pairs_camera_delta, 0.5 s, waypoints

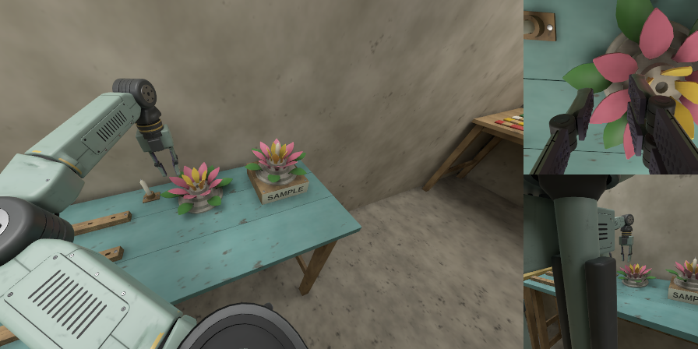R -316 -17 600, 1 77 64, 91 -27 31, 31. Base. Camera 1349, 0 -76 -65

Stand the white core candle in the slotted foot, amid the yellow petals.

position x=-63 y=+2 z=-2 rotation rx=+0.8 ry=+44.6 rz=+38.8 | base forward=+0 left=+0 turn_left=+0.0
